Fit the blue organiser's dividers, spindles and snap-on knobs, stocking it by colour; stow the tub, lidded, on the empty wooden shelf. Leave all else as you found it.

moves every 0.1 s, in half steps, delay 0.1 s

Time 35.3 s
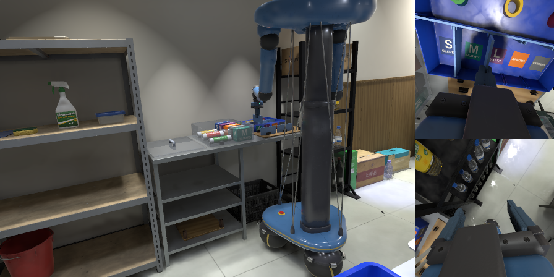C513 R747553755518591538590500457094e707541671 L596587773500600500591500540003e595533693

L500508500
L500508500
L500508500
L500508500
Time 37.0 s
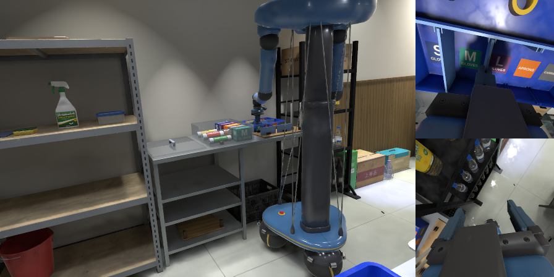C513 R747553755518591538590500457094e707541671 L596603773500600500592500540003e595533694

L500502500
hold
hold
hold
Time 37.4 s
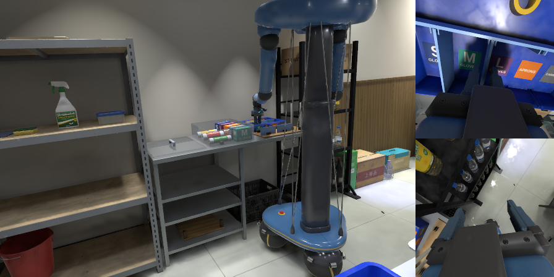C513 R747553755518591538590500457094e707541671 L596604773500600500592500540026e595533694

hold
hold
L500470500
L501438498500502500500
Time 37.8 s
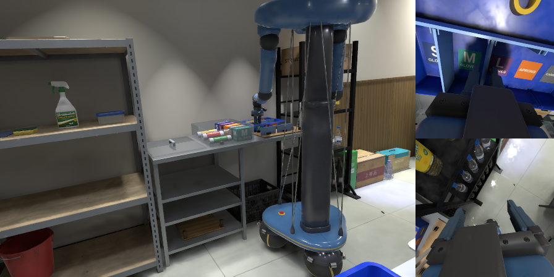C513 R747553755518591538590500457094e707541671 L596603773500600500592500540026e595533693

L510424487500512500500
L521426477500526500500
L533440464500542500500
L542456455500556500500
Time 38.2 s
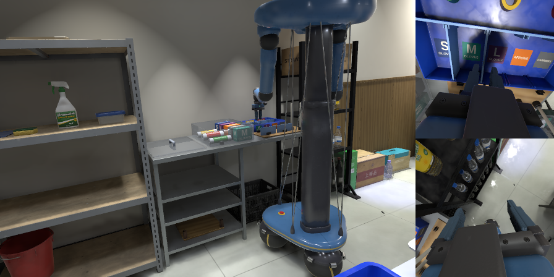C513 R747553755518591538590500457094e707541671 L599587770500600501596500527026e597535688

L550474448497560501500
L553486445497562501500
L555498441500562500500
L555506439500560500503
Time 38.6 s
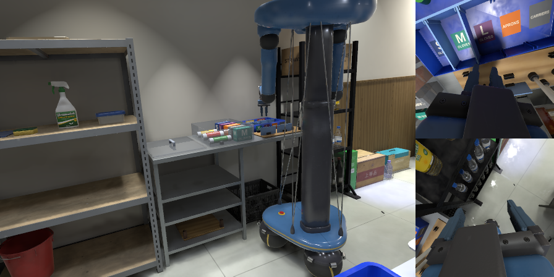C513 R747553755518591538590500457094e707541671 L609582760500600500599501487026e599538682

L555514439498560499500
L555518439498562499500
L555522441498562499500
L554524443500560500500
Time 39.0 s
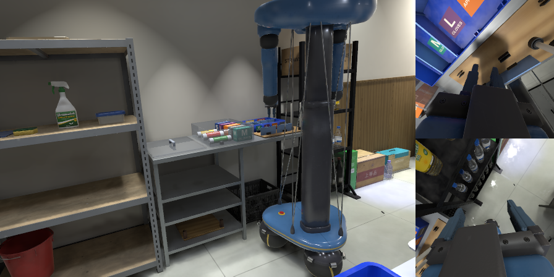C513 R747553755518591538590500457094e707541671 L622585746500600500582501443029e600540671

L554522443500558500500
L553520445498556499500
L550516448498544499500
L543512453501528498500
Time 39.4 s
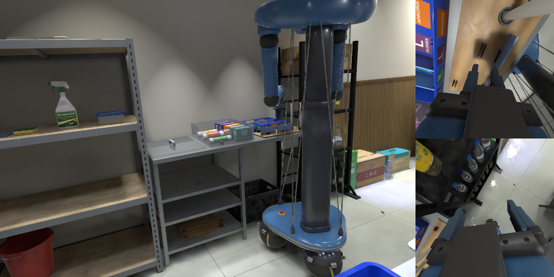C513 R747553755518591538590500457094e707541671 L634590734499600500549500413029e599541663

L526506472501514498500
hold
L500500500
hold
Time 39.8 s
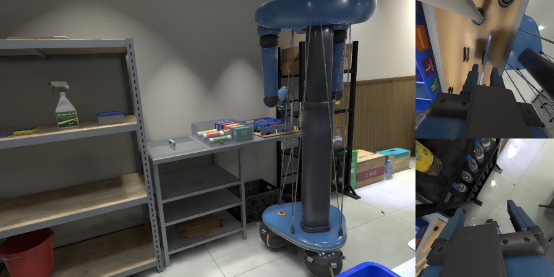C513 R747553755518591538590500457094e707541671 L640591728500600501537501407029e598542660

hold
hold
L500518500
L499536502500498500500
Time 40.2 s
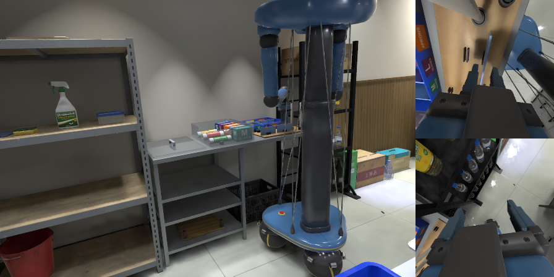C513 R747553755518591538590500457094e707541671 L640592728500600500537500407029e598542660

L498540499
L500536500
L500528500
L500516500
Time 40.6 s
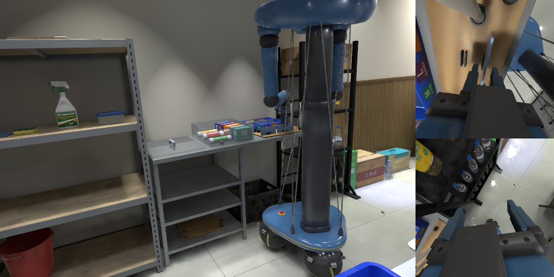C513 R747553755518591538590500457094e707541671 L639601728500600500538500407029e598542659

L500508500
L500502500
hold
L500498500500500500471
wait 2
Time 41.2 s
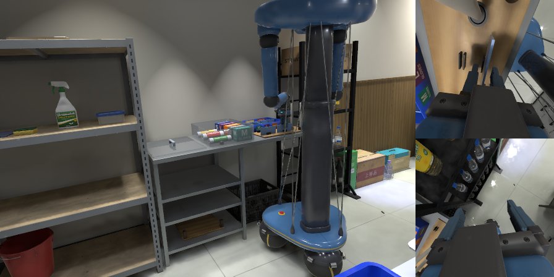C513 R747553755518591538590500457094e707541671 L639602728500600500538500407029e598542659

L500500500
hold
hold
hold
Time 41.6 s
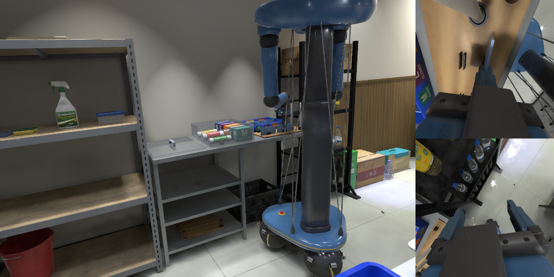C513 R747553755518591538590500457094e707541671 L639602728500600500538500407004e598542659

hold
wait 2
L500476500
L499450502500498500500
L493442515500488500500
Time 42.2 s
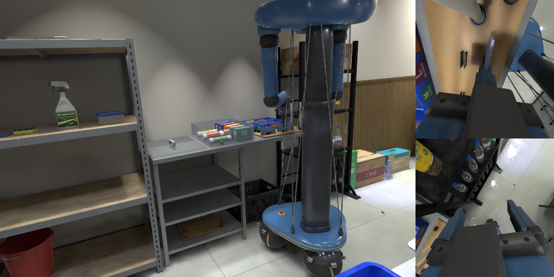C513 R747553755518591538590500457094e707541671 L639597728500600501538500408003e598542659

L489444530500476500500
L482452549500460500500
L478460565500444500500
L473468571500438500500
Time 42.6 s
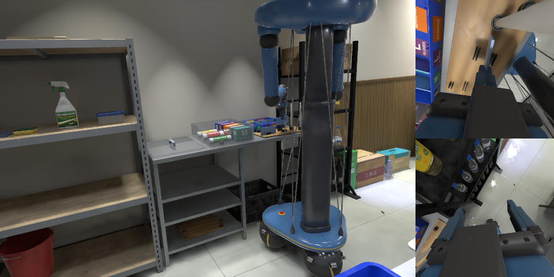C513 R747553755518591538590500457094e707541671 L636587736500600501559500419003e600541664

L467472575500436500500
L463476578500436500500
L463478578502436501500
L463484578502438501500
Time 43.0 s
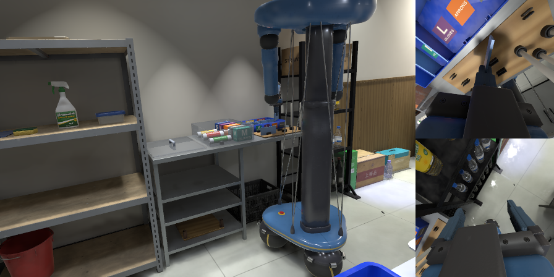C513 R747553755518591538590500457094e707541671 L629581753500600500590500457003e603539677

L463488578500438500500
L462494575500436500500
L464502571500436500500
L467512564502440501500
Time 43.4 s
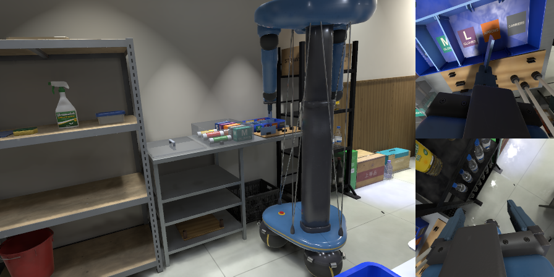C513 R747553755518591538590500457094e707541671 L619580772500600500599500510003e603532694

L471520555502446501500
L480528535500462500500
L489530519500478500500
L497520507
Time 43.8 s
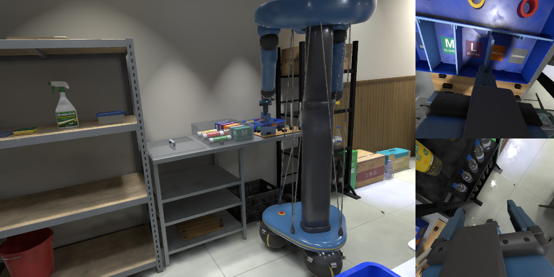C513 R747553755518591538590500457094e707541671 L615586780500600500592500540003e602528702

L499506502
hold
hold
L500502500
L500506500
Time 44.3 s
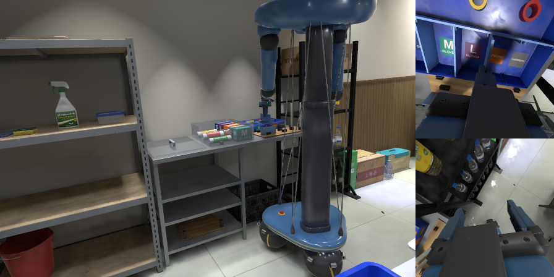C513 R747553755518591538590500457094e707541671 L615587781500600500592500540003e602528702

L500508500
L498508499
L499508497
L501510498
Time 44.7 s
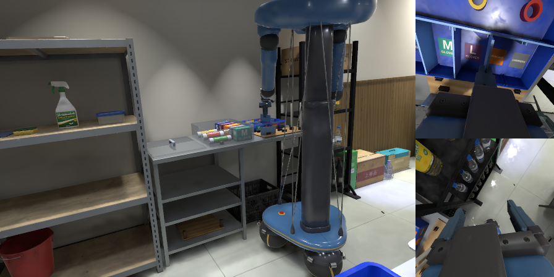C513 R747553755518591538590500457094e707541671 L614588781500600500592500540003e602528702

L500510500
L500508500
L500506500
hold
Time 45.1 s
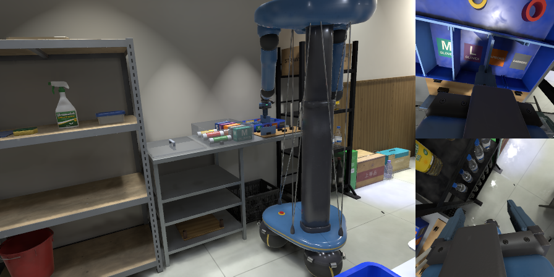C513 R747553755518591538590500457094e707541671 L614590781500600500592500540003e602528702

hold
hold
L500520500
L500542500
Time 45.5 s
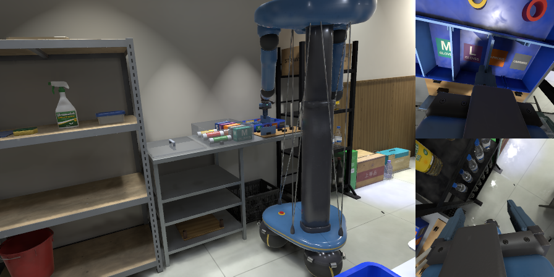C513 R747553755518591538590500457094e707541671 L614591781500600500592500540003e602528702

L499550497
L499546497
L500534500
L500522500500500500523
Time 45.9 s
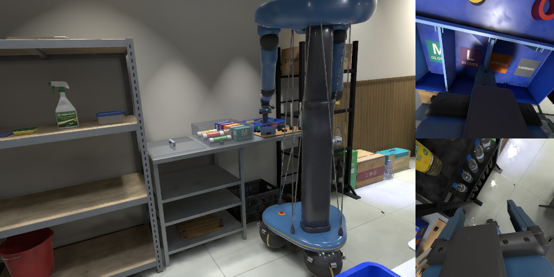C513 R747553755518591538590500457094e707541671 L614602781500600500592500540003e602528703

L500510500
hold
hold
hold
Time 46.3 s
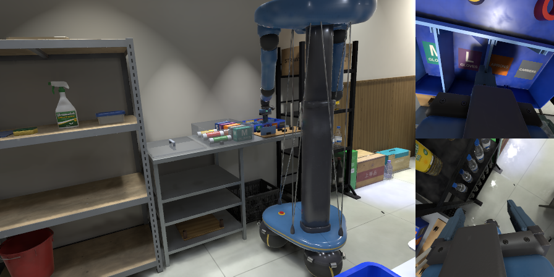C513 R747553755518591538590500457094e707541671 L614604781500600500592500540017e603527704

hold
L501500498
hold
hold
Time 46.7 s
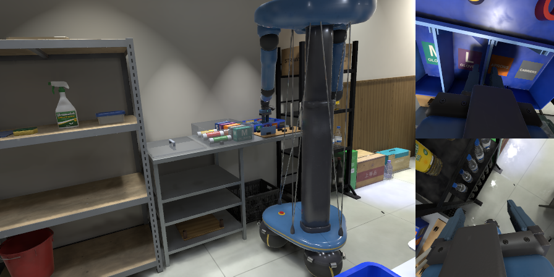C513 R747553755518591538590500457094e707541671 L614604781500600500592500540026e603527704

hold
hold
L500468500
L499440497500502500500
L496440485503510499500
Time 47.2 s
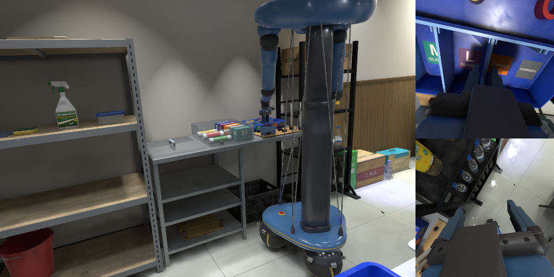C513 R747553755518591538590500457094e707541671 L615601781500600500592500540026e602527703

L494452469503524499500
L492468448503540499500
L491482437505554498500
L490490425506560496500
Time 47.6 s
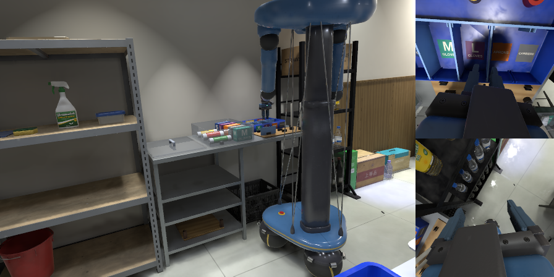C513 R747553755518591538590500457094e707541671 L614591774501600502597499523026e601533694

L488496418506562496503
L487500416507562499500
L488500414507562499500
L489502412506562496500
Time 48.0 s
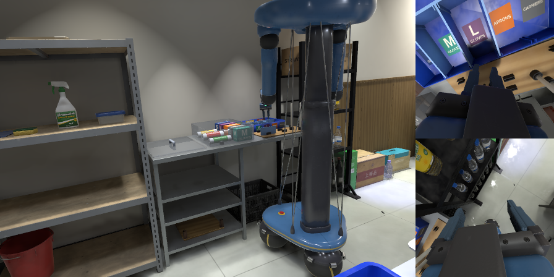C513 R747553755518591538590500457094e707541671 L611589755505600507596497471026e597541669

L487504411506562496503
L487504411505562498500
L488504414505562498500
L488504414505562498500
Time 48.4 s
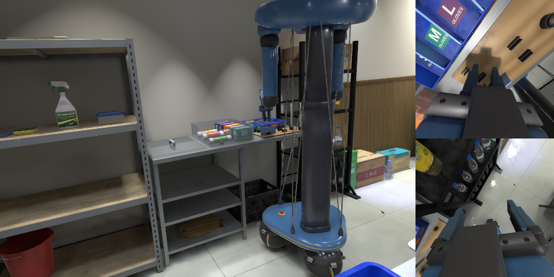C513 R747553755518591538590500457094e707541671 L609590737510599508576497435029e595542654

L487504416505558498500
L488504423505544498500
L490504434503528499500
L496502461500514500500
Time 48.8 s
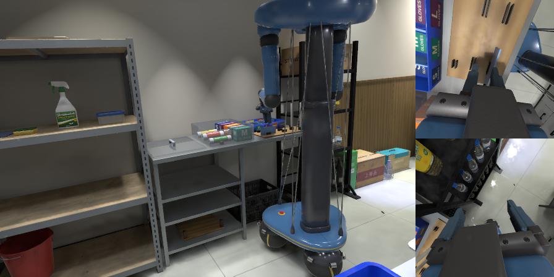C513 R747553755518591538590500457094e707541671 L606591717516599507541500409029e594539632

L499500488500504500500
R499500502
hold
L500500500
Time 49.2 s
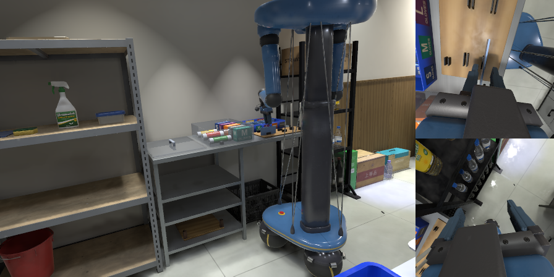C513 R747553755518591538590500457094e707541671 L605591714516598507537501407029e594539630

hold
L499510497
L498526499
L497538501
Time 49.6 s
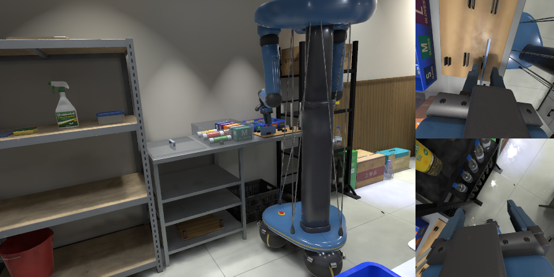C513 R747553755518591538590500457094e707541671 L605592714516599507537500407029e594539630

L497540501
L500532500
L500522500
L500512500
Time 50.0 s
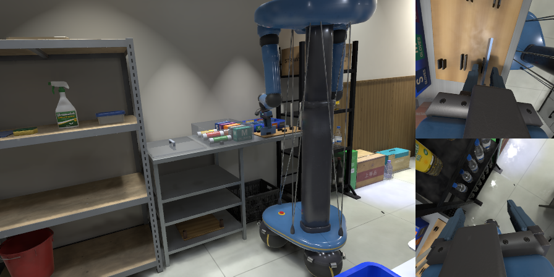C513 R747553755518591538590500457094e707541671 L605600714516599507537500407029e594539630

hold
hold
L500498500500500500471
hold
L500500500
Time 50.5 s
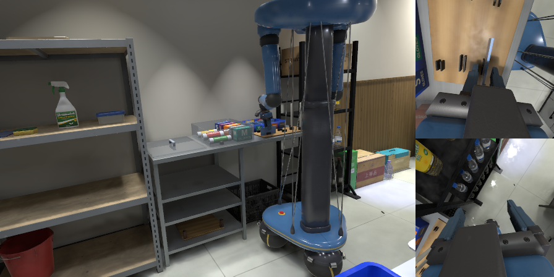C513 R747553755518591538590500457094e707541671 L605601714516599507537500407029e594539630

hold
hold
hold
hold
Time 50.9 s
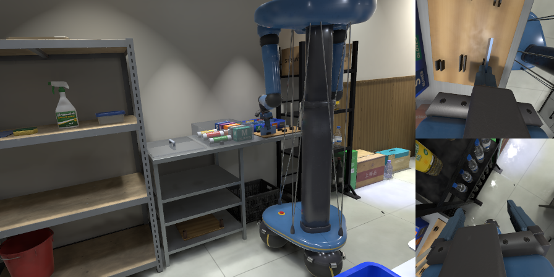C513 R747553755518591538590500457094e707541671 L605601714516599507537500407003e594539630

hold
L501478498
L502456501
L505452513500494500500
L511456529500486500500
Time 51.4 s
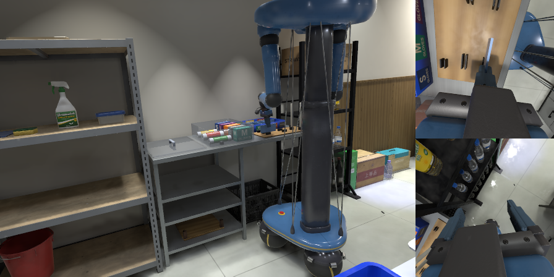C513 R747553755518591538590500457094e707541671 L605595715516598507538500408003e594539630

L518460552500468500500
L527464573500452500500
L532470586500444500500
L534474590501442498500
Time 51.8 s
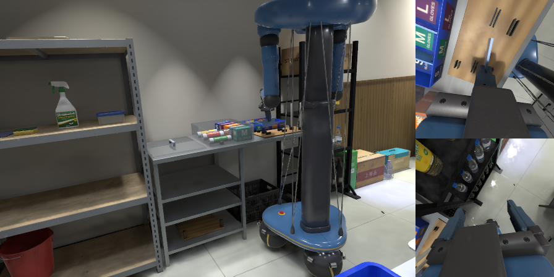C513 R747553755518591538590500457094e707541671 L610587727513599511562501422003e593541640

L535478592501440498500
L535480594500440500500
L536480595500440500500
L536484597501440498500
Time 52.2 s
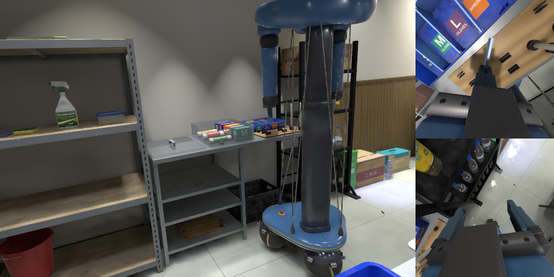C513 R747553755518591538590500457094e707541671 L617582748507599515590500457003e596542660

L536486597501440498500
L536488595502442501500
L535492592502442501500
L533498589501442498500
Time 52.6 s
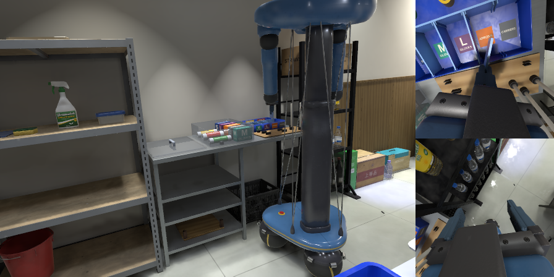C513 R747553755518591538590500457094e707541671 L625580770499599517600500501003e603537681

L532504585501446498500
L528512574500454500500
L518524548502472501500
L507532523502488501500
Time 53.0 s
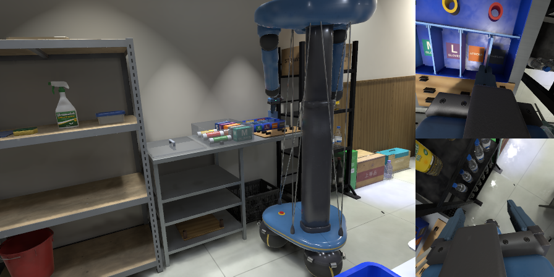C513 R747553755518591538590500457094e707541671 L632582787493599516593500537003e610528701

L501524507
L500508500501500498500
hold
hold
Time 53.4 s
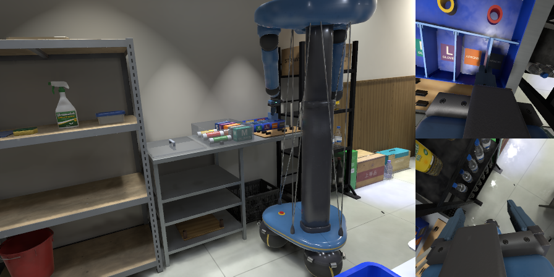C513 R747553755518591538590500457094e707541671 L633586789493598516592500540003e611525704

hold
L501504498
L501506498
L501508498
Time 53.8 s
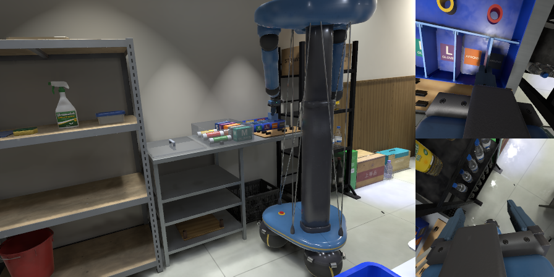C513 R747553755518591538590500457094e707541671 L633586789493598516592500540003e611526704

L500508500
L500508500
L500508500
L500510500
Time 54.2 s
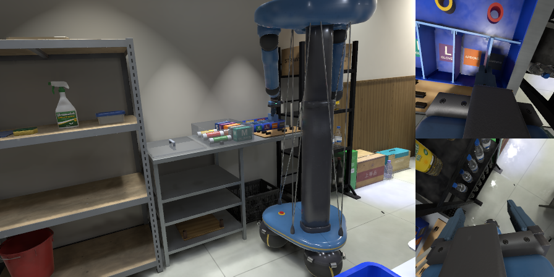C513 R747553755518591538590500457094e707541671 L633588789493598516592500540003e611526704

L500508500
L500504500
hold
hold
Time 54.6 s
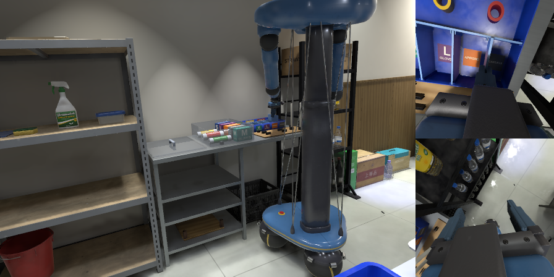C513 R747553755518591538590500457094e707541671 L633590789493598516592500540003e611525704

L498520499
L498542499
L500550500
L500546500
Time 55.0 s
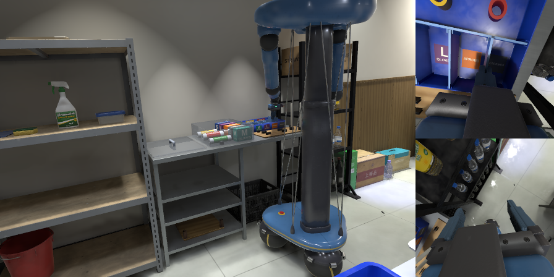C513 R747553755518591538590500457094e707541671 L632596789493598516592500540003e612525704

L500534500
L500522500500500500523
L500510500
L500502500
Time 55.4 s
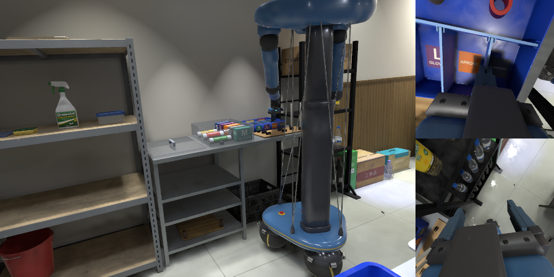C513 R747553755518591538590500457094e707541671 L633603789493598516592500540003e612523707

L500502500
hold
hold
hold
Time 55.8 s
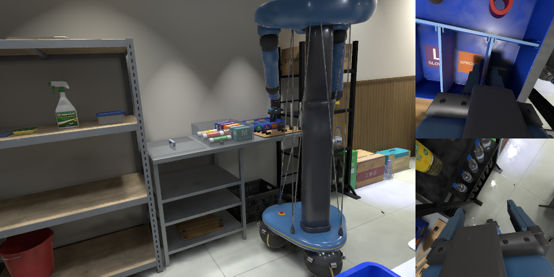C513 R747553755518591538590500457094e707541671 L633603789493598516592500540026e612523707

hold
L500470500
L501440498501502498503
L506422487503510499500
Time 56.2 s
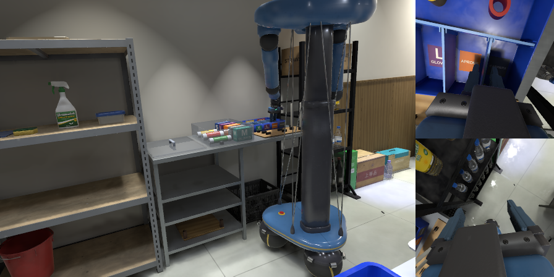C513 R747553755518591538590500457094e707541671 L633599789493598516592500540026e612524706

L510416472504520500507
L519412458509534500500
L525410448513544499504
L529412441513548499500
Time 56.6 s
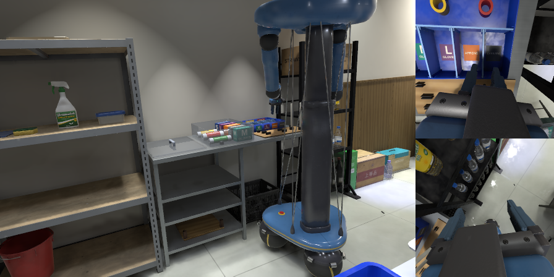C513 R747553755518591538590500457094e707541671 L636580782498597523598497521037e610530696

L530414439512548499503
L531418435512548499500
L535424430513548499500
L539434423513548499500
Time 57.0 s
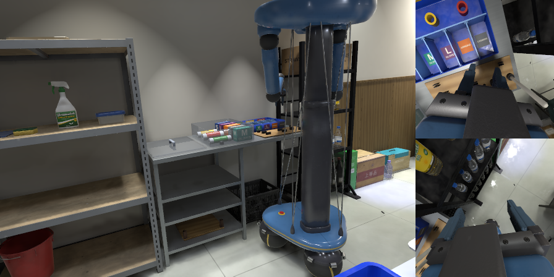C513 R747553755518591538590500457094e707541671 L643561769509594532599496485040e608536684

L540448415513548499500
L543474408513548499500
L543498408512544499500
L534518423507530499500
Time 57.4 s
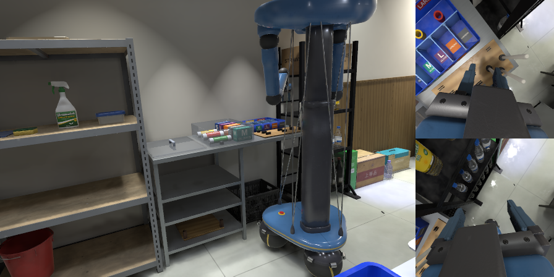C513 R747553755518591538590500457094e707541671 L653553747523590536585500448040e603541668

L525526443503516499500
L513518471
L504506491500502500500
hold
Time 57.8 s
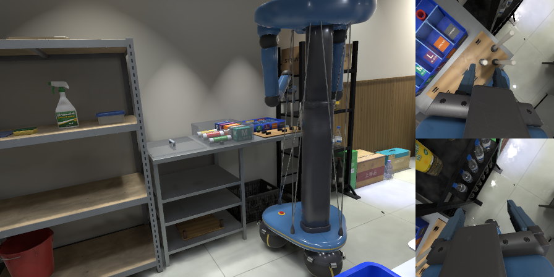C513 R747553755518591538590500457094e707541671 L656556740526590536581500442040e600542662

hold
L505520509
L510540517498500499500
L513546521
